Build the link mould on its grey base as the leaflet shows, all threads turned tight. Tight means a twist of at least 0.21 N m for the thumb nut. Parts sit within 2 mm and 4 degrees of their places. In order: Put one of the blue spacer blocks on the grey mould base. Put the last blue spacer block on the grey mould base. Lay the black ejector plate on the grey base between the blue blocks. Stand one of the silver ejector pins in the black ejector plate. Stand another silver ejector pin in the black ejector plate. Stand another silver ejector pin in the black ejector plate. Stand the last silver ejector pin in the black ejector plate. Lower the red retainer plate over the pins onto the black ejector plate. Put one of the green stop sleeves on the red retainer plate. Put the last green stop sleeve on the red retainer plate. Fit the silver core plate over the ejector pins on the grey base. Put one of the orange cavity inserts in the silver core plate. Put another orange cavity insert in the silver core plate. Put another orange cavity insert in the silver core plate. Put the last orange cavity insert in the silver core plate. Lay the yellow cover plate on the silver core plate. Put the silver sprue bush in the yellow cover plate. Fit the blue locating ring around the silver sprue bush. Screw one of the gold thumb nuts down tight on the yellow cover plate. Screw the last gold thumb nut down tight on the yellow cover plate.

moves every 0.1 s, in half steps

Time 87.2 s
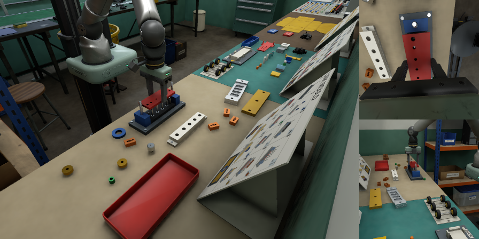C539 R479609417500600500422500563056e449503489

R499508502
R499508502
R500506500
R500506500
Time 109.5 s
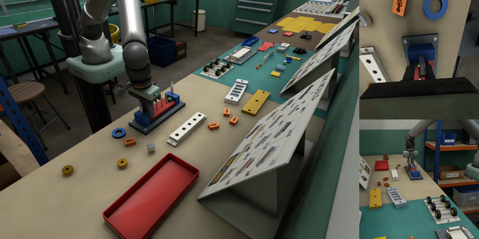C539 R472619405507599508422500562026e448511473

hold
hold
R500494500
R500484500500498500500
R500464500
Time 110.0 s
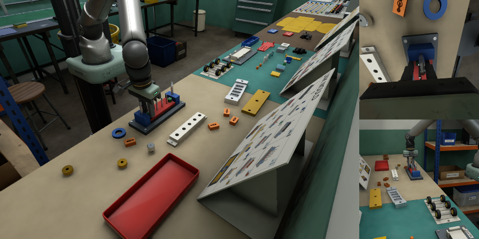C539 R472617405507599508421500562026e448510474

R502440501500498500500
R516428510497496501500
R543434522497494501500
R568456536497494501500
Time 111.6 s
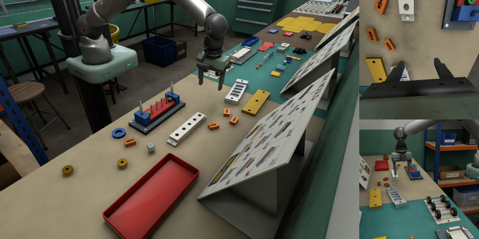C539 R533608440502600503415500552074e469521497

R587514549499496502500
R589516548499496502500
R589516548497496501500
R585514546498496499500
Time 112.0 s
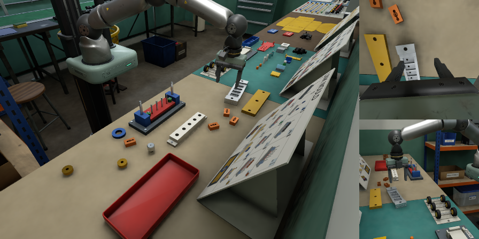C539 R553612451500600501413500549074e478536498

R577516541498496499500
R557522530498496499500
R530526517
R511520506
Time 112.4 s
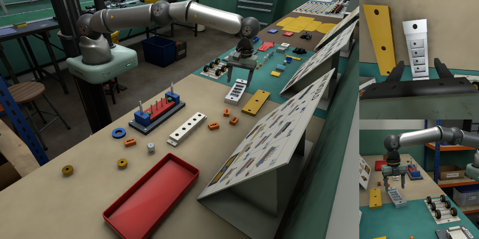C539 R565616458500600500412500547074e482553494

hold
hold
hold
hold
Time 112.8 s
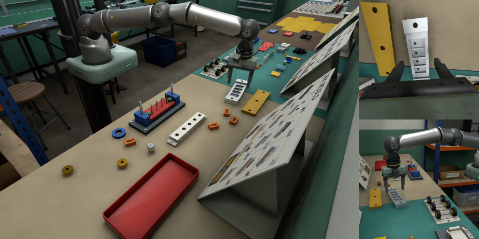C539 R565617458500600500412500547074e482554494

R500508500
R498518499
R498530499500498500500
R498536499
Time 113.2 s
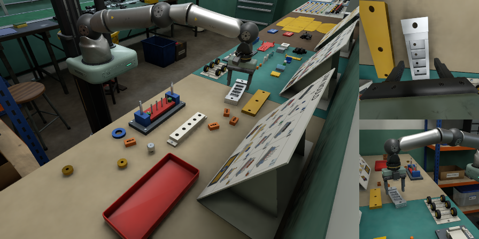C539 R565621458500600500412500547074e483554495

R501536498
R500528500
R500518500
R500508500
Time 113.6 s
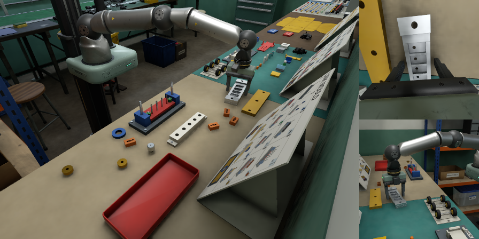C539 R565627458501600500411500546074e483557495

R500504500
hold
hold
R500500500500500500460
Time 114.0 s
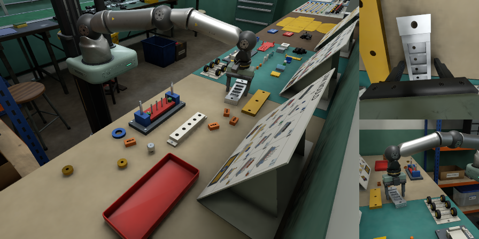C539 R565628458501600500411500546074e483557495

R500500500500500500460
R500500500499500502460
R500500500500500500490
R500498500500500500490
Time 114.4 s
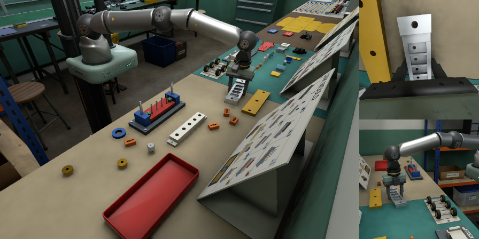C539 R565628458500600500411500546056e483557495

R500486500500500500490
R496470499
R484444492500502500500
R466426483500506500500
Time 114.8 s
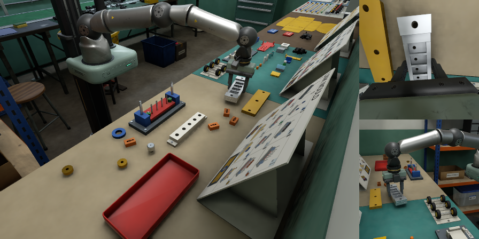C539 R564622457500600500412500547056e482552496

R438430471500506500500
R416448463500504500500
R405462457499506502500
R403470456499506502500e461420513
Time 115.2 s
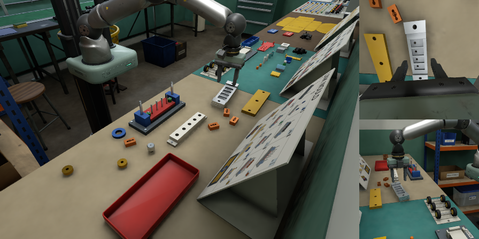C539 R547610449501600500414500551048e475529499

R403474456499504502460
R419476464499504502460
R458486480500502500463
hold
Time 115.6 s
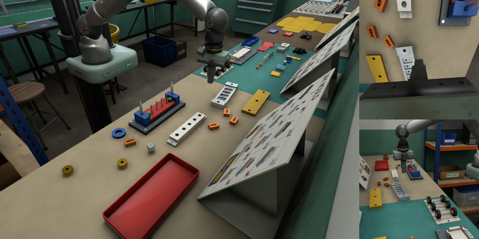C539 R531605442501600500415501553000e468517500

hold
R509506503500500500500
R522514510
R542526520500498500500
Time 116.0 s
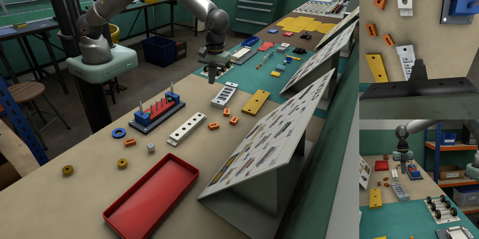C539 R533606443501600500415501553000e469519500

R556536527499496502540
R566542530499496502540
R564542528500498500540
R546530519500498500535
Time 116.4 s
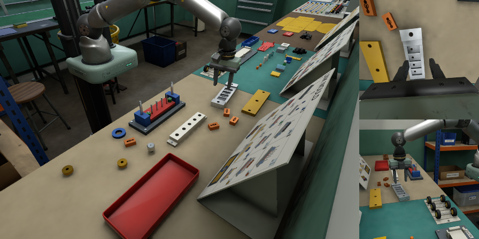C539 R547615449500600500414500551049e476531500

R527518512
R512508507
hold
hold
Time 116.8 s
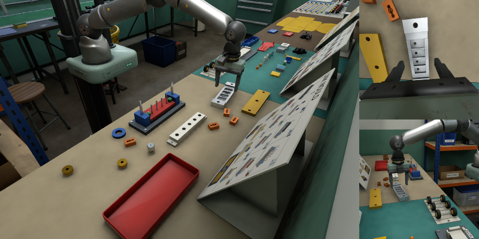C539 R550617451500600500414500550074e478535499

hold
R501508498
R501518498
R500530500
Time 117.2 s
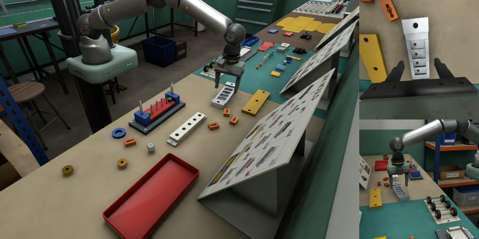C539 R550620451500600500414500550074e478536499

R500536500
R500536500
R500528500
R500518500
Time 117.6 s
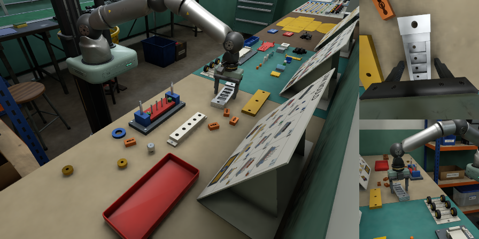C539 R550627451500600500414500550074e479539499

R500508500
hold
R500500500500500500460
R500500500500500500460
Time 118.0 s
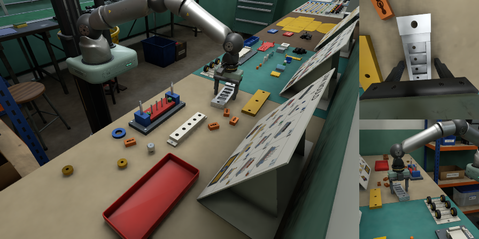C539 R550628451500600500414500550060e479540499

R500500500500500500460
R500500500500500500490
R500498500500500500490
R500488500500500500490
R496472499
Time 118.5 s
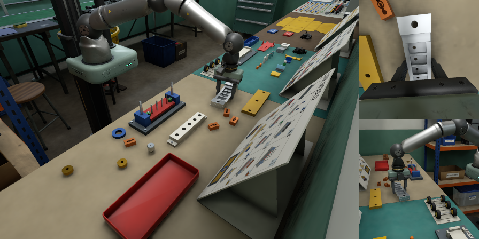C539 R550627451500600500414500550056e479540499

R486444493500502500500
R469426485500504500500
R446430474500504500500
R423444466500504500500
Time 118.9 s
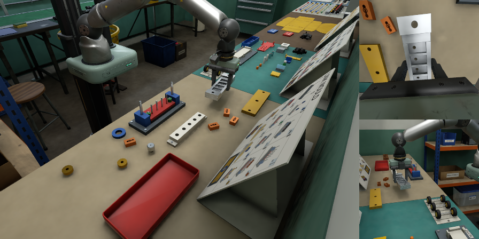C539 R541613446500600500415500552056e474529499

R411456459500504500500
R406460459500504500500
R408462460500506500500e460446500
R409460458
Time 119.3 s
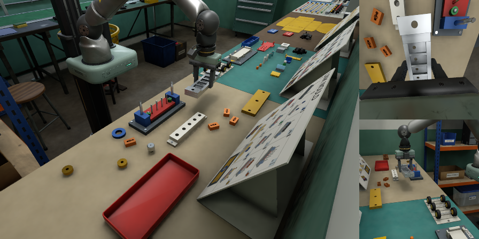C539 R521605437501600500417501555056e465514499

R409462458501504503500
R407462457501506503500
R409462458500506500500
R409460458500504500500
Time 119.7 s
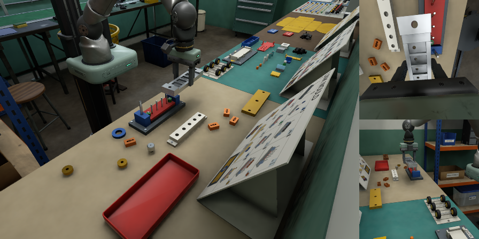C539 R501597428500600500419500558056e455504497

R409462458500504500500
R411466459500504500500
R418482463500504500500
R434500470499506502500
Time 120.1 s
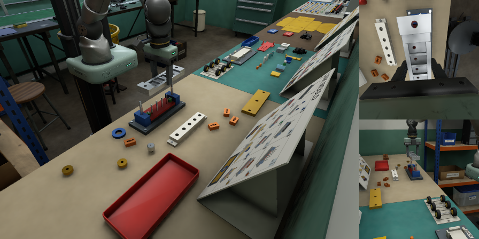C539 R482592419501600500421500561056e446498494

R462516482
R485520495
R498514499
R500502500
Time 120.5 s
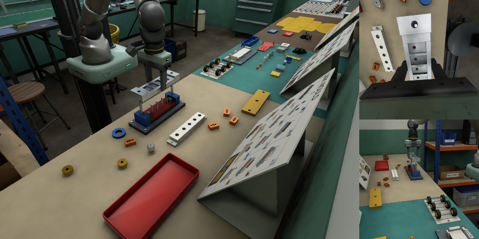C539 R479596417500600500421500562056e445498492

hold
hold
R500498500
R500502500
R500506500
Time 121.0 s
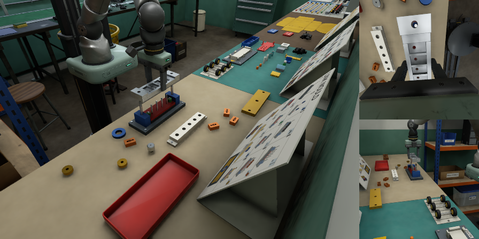C539 R479597418500600500421500562056e445499492

R500508500501500498500
R500508500
R499508502
R499510502
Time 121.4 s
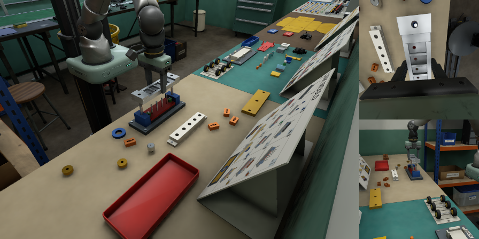C539 R479599418501600500421500562056e446499491

R500510500
R500508500
R500506500
R500508500
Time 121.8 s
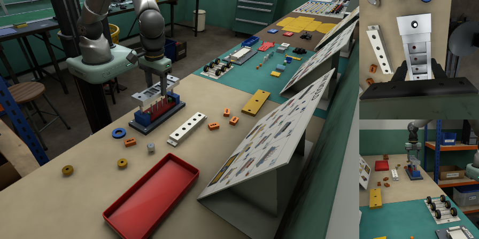C539 R479602418500600500421500562056e447500490

R500508500
R500508500
R500508500
R500508500
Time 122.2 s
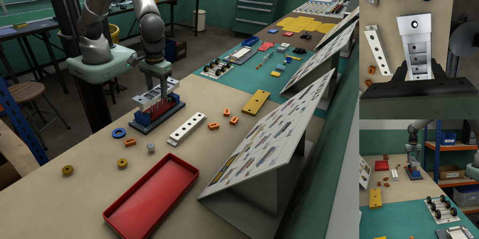C539 R479604418501600500421500562056e447501490

R499506502
R500508500
R500510500
R500508500
